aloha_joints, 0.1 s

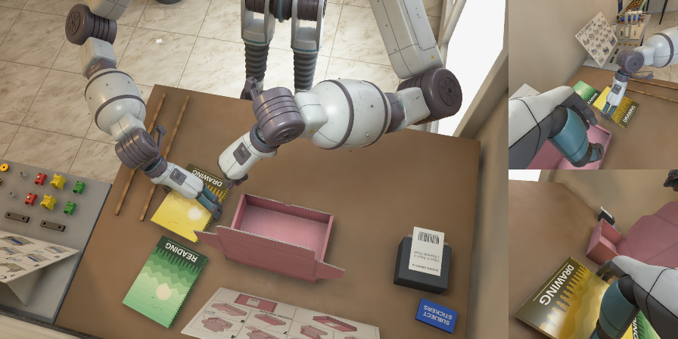R joints 48 38 -52 97 69 -58 -43, 640 -84 822, 13 -1 -99, 18 98 1, 119, tips 23 -26 144, 30 142 145, 5 143 150. L joints 62 36 -39 111 69 -99 19, 606 103 1095, -33 3 -94, -73 62 28, 38, tips 21 -29 153, 30 -87 154, 6 -87 155. Torso joints 544. Base. Camera 1055 334 2087, -40 -19 -90, -28 96 -8
[1.081, 0.620, -0.674, 1.929, 1.196, -1.724, 0.329, 0.32, 0.021, -0.029, 0.153, 0.030, -0.087, 0.154, 0.006, -0.087, 0.155, 0.835, 0.663, -0.902, 1.693, 1.196, -1.019, -0.754, 1.00, 0.023, -0.026, 0.144, 0.030, 0.142, 0.145, 0.005, 0.143, 0.150, 0.544, 0.000, 0.000, 0.000]

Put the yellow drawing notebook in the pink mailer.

[1.079, 0.620, -0.675, 1.928, 1.196, -1.723, 0.327, 0.32, 0.021, -0.029, 0.153, 0.029, -0.088, 0.155, 0.006, -0.087, 0.155, 0.862, 0.639, -0.903, 1.642, 1.198, -1.024, -0.778, 1.00, 0.020, -0.019, 0.146, 0.030, 0.135, 0.148, 0.006, 0.131, 0.152, 0.544, 0.000, 0.000, 0.000]
